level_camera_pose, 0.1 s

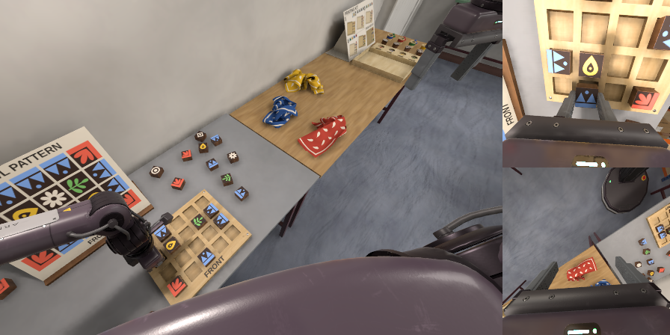R 382 232 395, 0 100 0, -96 0 -28, 110. L -298 666 143, -11 99 0, 72 8 -69, 39. Base. Camera 1515, 0 81 58, 100 0 0
R595558349500600500404500472110 L426666286489599500572508431039 B500500500

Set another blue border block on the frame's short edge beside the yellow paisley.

R596558349 L427669286490599500572507431029
